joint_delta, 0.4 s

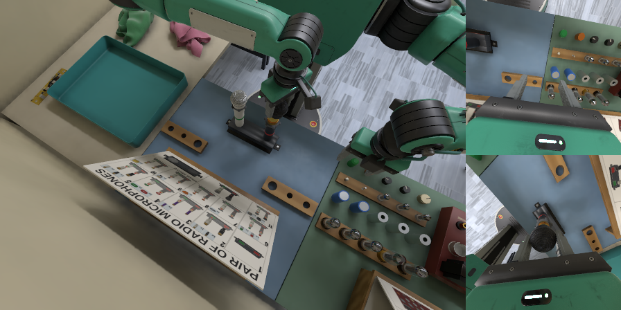R joints 110 10 -91 109 -71 86 -149, 417 70 248, 1 0 -100, 92 -39 1, 49. L joints 94 69 -80 127 99 -99 -121, 441 317 211, 1 0 -100, 0 100 0, 67. Torso joints 581. Base. Camera 735 149 745, -26 -21 -94, -54 84 -4

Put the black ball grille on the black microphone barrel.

R488506490515485491507490 B500500500
